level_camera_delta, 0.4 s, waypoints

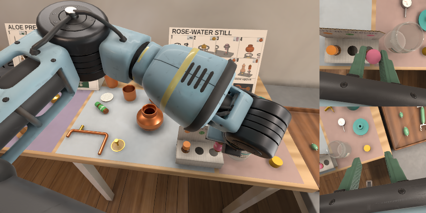R 427 227 177, 9 91 41, 98 1 -22, 43. L 177 376 242, 14 87 47, 96 0 -29, 24. Base. Head 18 46. Camera 1322, 0 72 69, 100 0 0

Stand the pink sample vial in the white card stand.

R500500500 L501536511500500500476 B500500500 E499500
